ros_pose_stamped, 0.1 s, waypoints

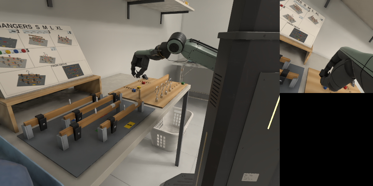R 244 379 158, 20 36 -91, 68 62 40, 5, tips 20 40 148, 22 73 150, 8 54 76, -13 51 67. Base. Camera -544 335 346, 93 3 -36, 3 -100 2
pose: {position: {x: 0.2444, y: 0.3790, z: 0.1579}, orientation: {x: 0.381, y: 0.900, z: 0.212, w: 0.022}}
gripper: {position: 0.0046}
thumb: {thumb_x: 0.0195, thumb_y: 0.0395, thumb_z: 0.1483}
index: {index_x: 0.0216, index_y: 0.0728, index_z: 0.1496}
middle: {middle_x: 0.0085, middle_y: 0.0537, middle_z: 0.0756}
ring: {ring_x: -0.0135, ring_y: 0.0509, ring_z: 0.0674}
base: {forward: 0.0000, left: 0.0000, turn_left: 0.000}

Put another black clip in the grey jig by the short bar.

pose: {position: {x: 0.2032, y: 0.3972, z: 0.1570}, orientation: {x: 0.438, y: 0.864, z: 0.246, w: -0.014}}
gripper: {position: 0.0000}
thumb: {thumb_x: 0.0213, thumb_y: 0.0511, thumb_z: 0.1449}
index: {index_x: 0.0232, index_y: 0.0621, index_z: 0.1463}
middle: {middle_x: 0.0084, middle_y: 0.0532, middle_z: 0.0763}
ring: {ring_x: -0.0134, ring_y: 0.0509, ring_z: 0.0673}
base: {forward: 0.0002, left: 0.0000, turn_left: -0.001}
